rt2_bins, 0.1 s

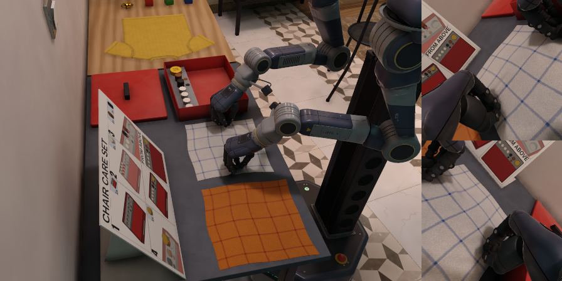R 374 -88 795, 4 -1 -100, 95 31 3, 0, tips 15 27 123, 21 39 121, 5 45 123, -12 47 122, -28 49 110. L 377 95 793, 4 1 -100, -94 35 -4, 0, tips 15 -30 122, 21 -39 121, 5 -44 122, -12 -47 122, -27 -49 109. Base. Camera 631 851 1633, -16 -71 -69, -98 20 3

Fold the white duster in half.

0 128 128 129 128 129 128 250 127 124 130 129 132 130 128 129 129 128 128 128 128 128 128 128 128 128 128 129 128 255 128 127 128 128 128 128 128 128 128 128 128 128 128 128 128 128 128 128
